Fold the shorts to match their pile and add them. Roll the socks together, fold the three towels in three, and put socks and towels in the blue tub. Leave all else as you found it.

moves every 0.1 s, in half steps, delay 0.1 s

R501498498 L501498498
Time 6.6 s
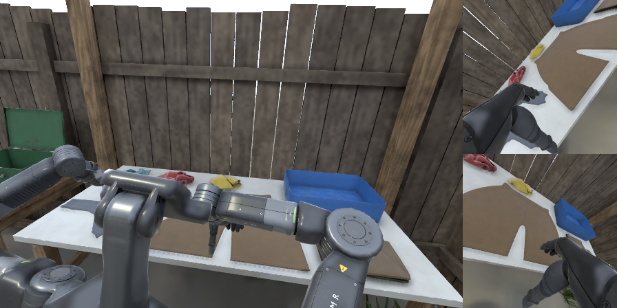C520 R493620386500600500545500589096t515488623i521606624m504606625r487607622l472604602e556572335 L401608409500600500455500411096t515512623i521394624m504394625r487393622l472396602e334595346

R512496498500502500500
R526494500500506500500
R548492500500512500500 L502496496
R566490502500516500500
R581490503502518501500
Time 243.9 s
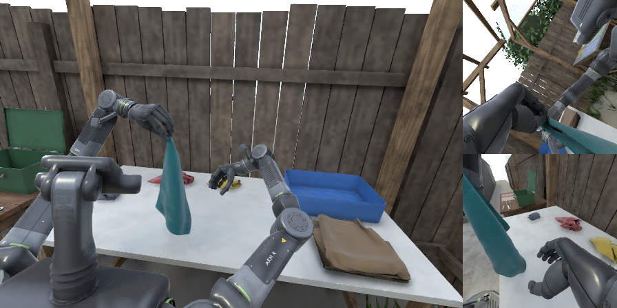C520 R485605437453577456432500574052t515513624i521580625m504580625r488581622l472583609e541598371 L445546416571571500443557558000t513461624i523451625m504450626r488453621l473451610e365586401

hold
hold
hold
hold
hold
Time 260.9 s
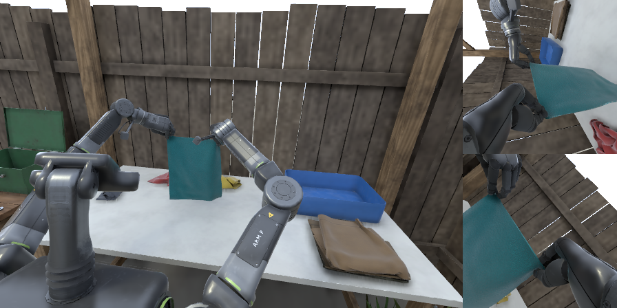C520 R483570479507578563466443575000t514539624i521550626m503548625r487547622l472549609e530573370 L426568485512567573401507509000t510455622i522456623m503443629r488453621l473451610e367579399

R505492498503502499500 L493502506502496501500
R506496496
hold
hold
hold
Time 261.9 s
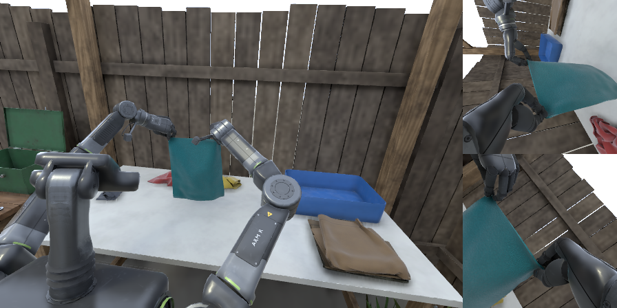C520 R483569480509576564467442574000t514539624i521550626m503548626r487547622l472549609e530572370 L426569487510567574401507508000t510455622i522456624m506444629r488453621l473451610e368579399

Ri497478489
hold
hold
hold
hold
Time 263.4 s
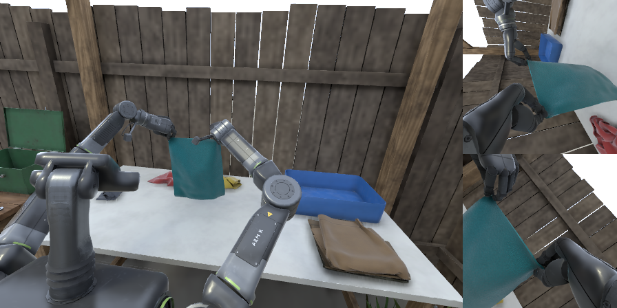C520 R483569480509576564467442574000t514539624i522550626m503548626r487547622l472549609e530572370 L426569487510567574401507508000t510455622i522456624m506444628r488453621l473451610e368579399

R498538495503498499500 L501536498492500503500
R498544495505498498500 L502542496492500503500e492518503
R499550493 L500548494490500502500e492518508
R496550490503498499500 L500548489490500502500e487522505
R497548481498498499500 L498548480490502502500
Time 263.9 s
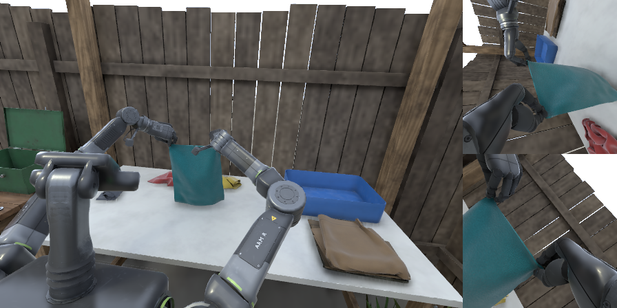C520 R482578479509574567465440572000t514539624i522550626m503548626r487547622l472549609e534577370 L426578487509571570400505508000t510456622i522456623m506444628r488453621l473451610e366583400

R497546471494498500500 L495546470490502502500
R495540459492498499500 L493540460490502502500
R493538454492496499500e524510484 L492538451492502503500
R495536450492496499500e523506481 L491538449492502503500
R494536452492498499500e522506483 L491538449490502502500
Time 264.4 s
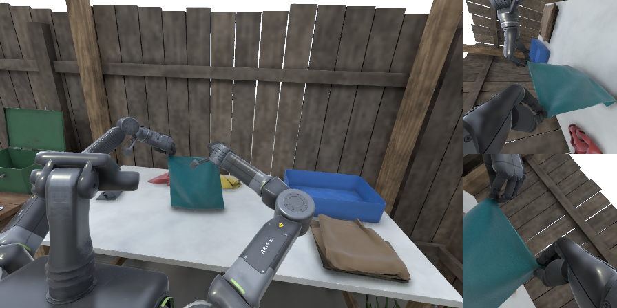C520 R481590472509577564463443573000t514539624i522550626m503548626r487547622l472549609e540581367 L426589480508576564400503509000t510456622i522456623m506445628r488453621l473451610e357590401

R493536454491498501500e519508486 L493538454488502502500
R494538456490500502500 L492540456488502502500
R496538457488500502500 L492540456488500502500
R496536457489500500500 L493538454488500502500
R494536456489500500500 L493538454488500502500
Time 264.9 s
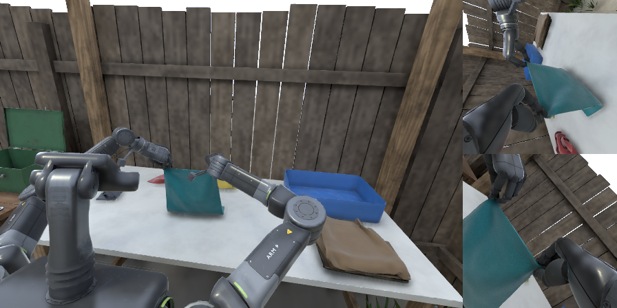C520 R480601460507582557463449578000t514539624i522550626m503548626r487547622l472549609e546584362 L424601467508582557401502510000t510456622i521456623m506445628r488453621l473451610e346598399

R494536456491500501500 L492536456490500502500
R494538456490500502500 L492538456490500502500e472516488
R494538456490498502500 L493538454489500500500e472514488
R494536456491500501500 L493538454489500500500
R494536456489500500500 L493538454488500502500
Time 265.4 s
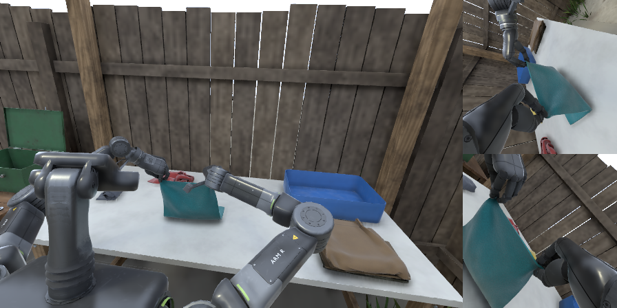C520 R478610450506586551464454581000t514539624i522550626m503548626r487547622l472549609e549586360 L423610457507585552401502510000t510456622i521456623m506445628r488453621l473451610e340601396

R494536456488500502500 L492538456488500502500
R496536457488498502500e509502489 L494538456488500502500
R494536456488496502500 L494536456488500502500
R494534456487496499500 L492536456486500503500
R494534456487496501500 L492536456486500503500
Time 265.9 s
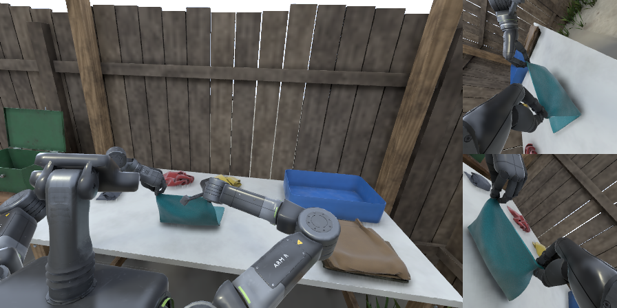C520 R477620439505590543463462585000t514539624i522550626m503548626r487547622l472549609e552588357 L421620447506590544401502510000t510456622i521457623m506445628r488453621l473451610e335606394

R494534456487498501500 L494536456486500503500
R496536457485498500500 L494536456487500501500
R494536456485496500500 L494536456487500501500e484510487
R494536456487496501500 L494536456487500501500
R494534456487496501500 L494534456486500503500
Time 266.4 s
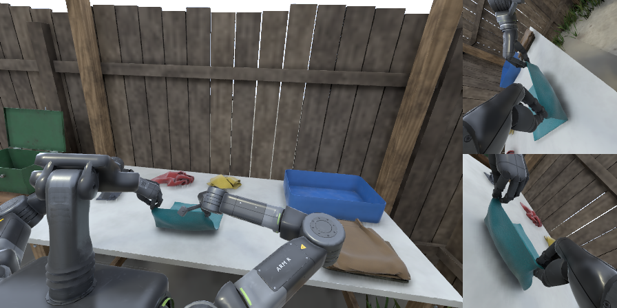C520 R475631427504595531461473588000t514540624i522550626m503548626r487547622l472549609e554590354 L420630435504595532400501510000t510456622i521457623m506445628r488453621l473451610e329610390

R495534459487496499500 L494534458486500503500
R496528464489496500500 L494530463488500502500
R497524471491498501500 L495524470491500501500
R497518475491498501500 L495518476493500501500
L497508486
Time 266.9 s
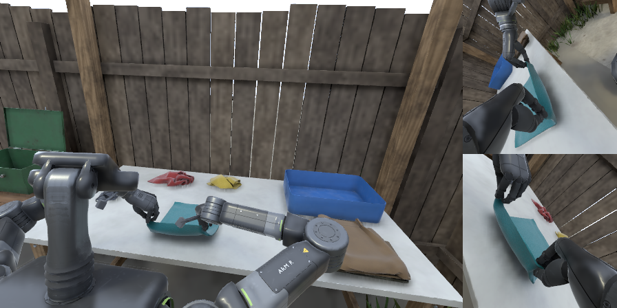C520 R474639418503597522458481589000t514540624i522550626m503548626r487547622l472549609e555593353 L419638425503597522400501510000t510456622i521457623m506445628r488453621l473451610e327613387

R500500494
hold
hold
R499498497
R501498503 L501498503498500499500
R502498510496502500500 L502498512496500500500
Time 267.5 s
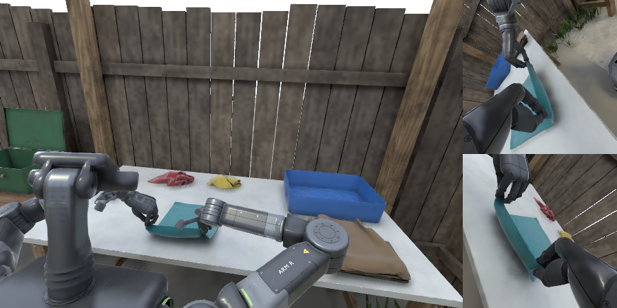C520 R474639417503598520458483589000t514540624i522550626m503548626r487547622l472549609e555593353 L418639424503598521400501510000t510456622i521457623m506445628r488453621l473451610e327613387

R506498522490504502500 L504498521493500501500
R510496532486506503500 L507498531490500502500
R512498540483508504500e486490518 L508500538488500502500
R513498542481508503500e483486521 L508500542488500502500
R512500544481508503500 L509500545488500502500
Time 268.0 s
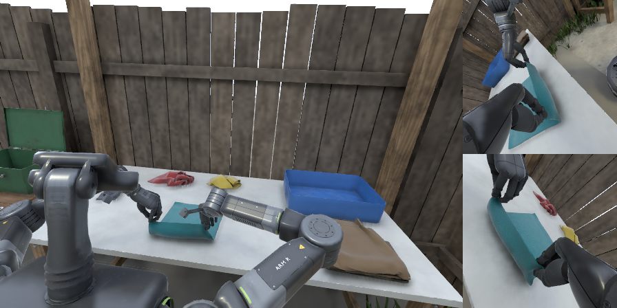C520 R476640425501600508463493593000t514540624i522550626m503548626r487547622l472549609e552591357 L420640432502599512400501510000t510456622i521457623m506445628r488453621l473451610e333614392

R514500545480508502500 L509500545488500502500
R514502545480510502500 L509502545488498502500
R511506546480510502500 L509506545488498502500
R511510546480510502500 L509510545488500504500e547492522
R511514546480508502500 L508516544488500504500
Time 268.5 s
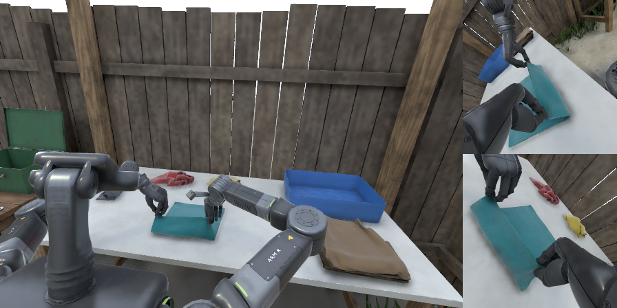C520 R479641435499600492470508595000t514540624i522550626m503548626r487547622l472549609e547590363 L423641443501600502400501509000t510456622i521458623m506445628r488453621l473451610e342614397

R510518543480508502500 L508518542490500502500
R509520541480510502500 L507520540490500502500
R508522538478508500500 L506520537490500502500
R509524536478508500500e453510539 L505524535491500501500
R508530532480506500500e454512537 L505528530493500501500
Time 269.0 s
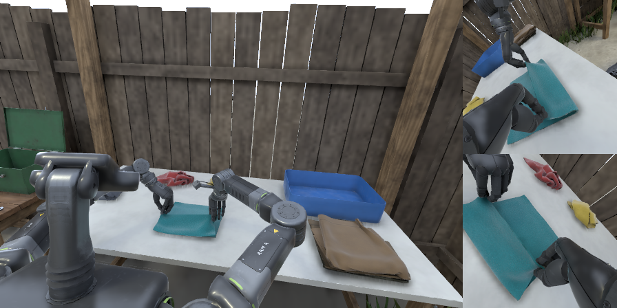C520 R481647446497596471477527593000t514540624i522550626m502548626r487547622l472549609e536594374 L425647454499600491400500510000t510456622i521458623m506445628r488453621l473451610e357613402

R507530529483506499500 L504530528493500501500
R506528522485504500500 L503526523495500502500
R505522515489504500500 L502522516
R503514508493502501500 L501512509499500502500
R501506503 L499506502
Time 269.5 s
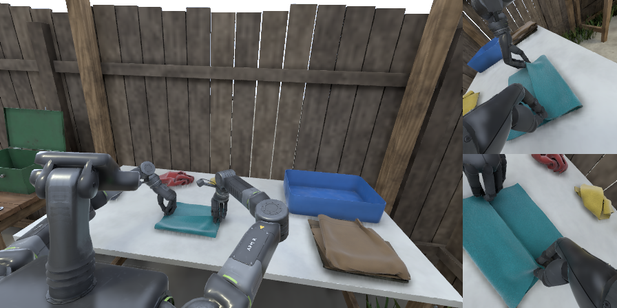C520 R482653451495592460480538590000t514540624i522550626m502548626r487547622l472549609e529597379 L426653459499599487400500510000t510456622i521458623m506445628r488453621l473451610e366614404

Lt508477489
L496502498
hold
Rt506534482m503489494 Lt508478489i498509495m499514493
R501498503t504522490i498489495m502498497r499507501l498507502 L494502500t507489495i499500500m498506496r499493501l498494501
R500496504t502497498i499512501m501516500r498521503l497518502 L491502501t505510501i501481504m498488500r499484502l497481501
R500496504t501478500i500523500m501527500r499529502l500528500 L491502501t505526502i502467503m499481498r499473502l499472500
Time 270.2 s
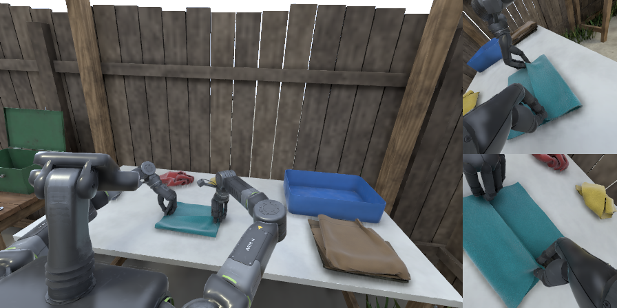C520 R482654452495591459480539590000t514541623i522554626m503552625r486555623l470556611e527598380 L425653460499599487400500510000t509457622i521454624m504442627r487446622l471444611e367613404

R498496504t501473501i499525499m501522500r500518499 L491500501t506528502i500467501r500476499l501477499
R498498504m502518499r502512498 L494496500m500484497r501485498
R498500504t500491500i499510499m502515499r502513497l501505499 L494496500t500507500m500488498l502495499
R498502506t500499500i500506499m501513499r502512498 L496496500i500499500m500490498
R498502506i500505500m501511501r501510499 L493496501m500499500r500499500
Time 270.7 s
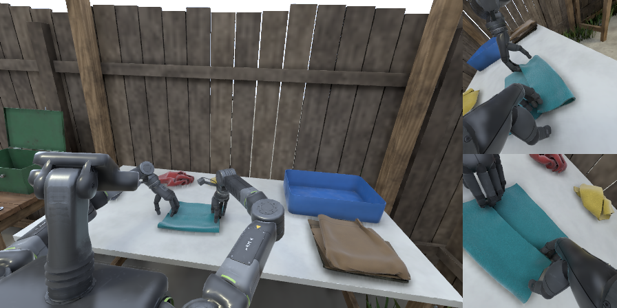C520 R482653454495591460480538590046t515515624i521577625m505577623r488577621l472579609e526598381 L424654460498599487400500510049t515484624i521421625m504420624r487423621l472421609e367613404

R498502504 L493496501m500504501
R499502502m500506502r499503501 L493494501500498500500i500501500
R497496501503500499500m499504502r499501501 L495486502500494500500m500503501
R497488501505500498500m499503502r499500501 L497474503504488502500
R499476502509500499500i500500501m499502502r499499501 L497462503506480500500
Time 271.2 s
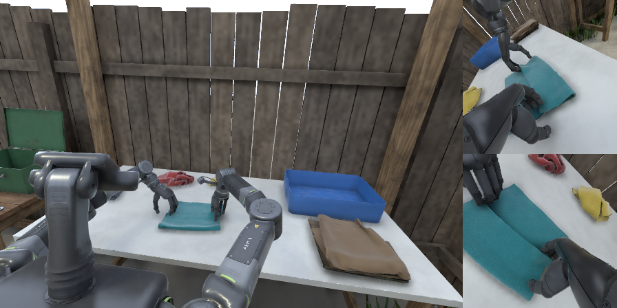C520 R482652455495592462480537591050t515516624i521580625m504583625r488583621l472579609e525597381 L422651462498599487400499506047t515484624i521423625m504422625r487422621l473420609e365612404

R500466504512498498500i500498500m500500501r499496501 L496454505509474499500
R499464508513498499500i500497500m500496500r500496500 L498460510511468500500
R497470512515498500500m500494500r500496500 L501472513508468501500e474484496
R502478516516498498500r500498500 L503484519506466502500
R502484520516498498500i500499500 L506488522504464502500
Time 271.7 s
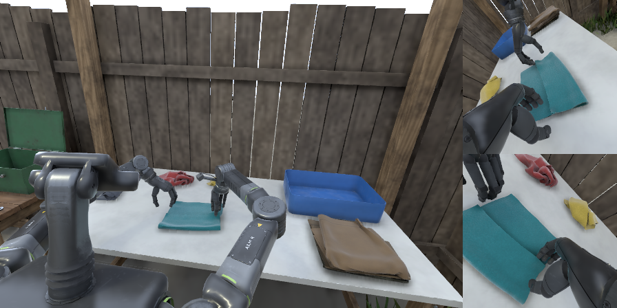C520 R482646458496596471479527594047t515516624i521578625m504579626r488578621l472579609e527595380 L422644465500600493402499483046t515484624i521423625m504422625r487422621l473420609e358610403

R504488526515498495500e490492502 L509490525506464500500
R503492529515498495500 L509492525506464500500
R504492532515498495500 L512492524506466500500
R503496534515498495500 L511496526504466500500
R505496535516500498500 L514496528504466500500
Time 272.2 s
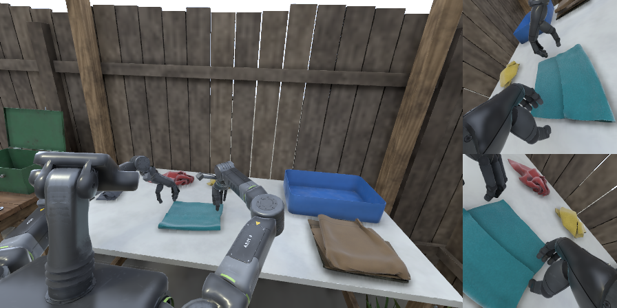C520 R483644467501599485478515597046t515516624i521577625m504578626r487578622l472579609e525594381 L425642472501600498413499450046t515484624i521423625m504422625r487422621l473420609e356607402

R504498532514500497500 L514496530504464502500
R504500528512500498500 L516498530504464502500
R504504528511498500500 L516502530504464502500
R504512526508500501500 L516514530502464501500
R504518526508500501500 L519520532502466501500
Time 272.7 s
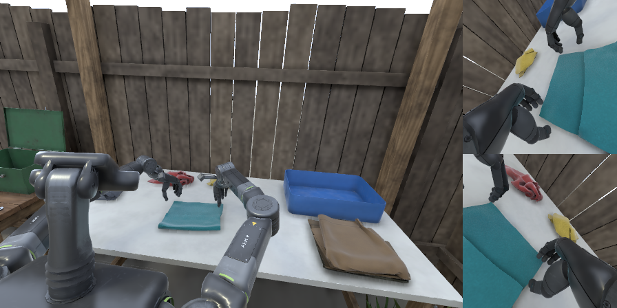C520 R485645476501600495478505597046t515516624i521577625m504578626r487578622l472579609e522596383 L428643481500600500433500426046t515484624i521423625m504422625r487422621l473420609e362605404

R501520524508500501500 L519528532500468500500
R502520520 L520528530500470500500
R502518516504500502500 L516524524502474501500
R502512512504500502500 L513516516502482501500
R500504504 L506508507502490501500
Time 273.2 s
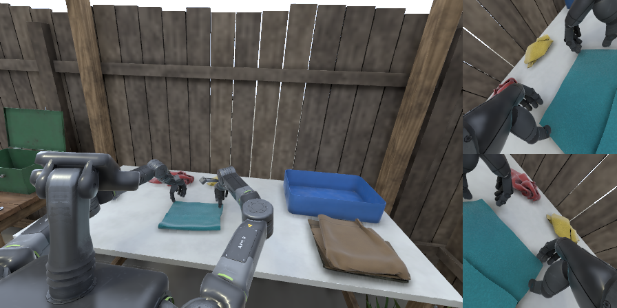C520 R485650482500600499478501598046t515516624i521577625m504578626r487578622l472579609e519600385 L433650488500600500452500412046t515484624i521423625m504422625r487422621l473420609e373606405

hold
hold
hold
R498498506 L498500499501498498500
R496500514500496500500 L497504503500496500500
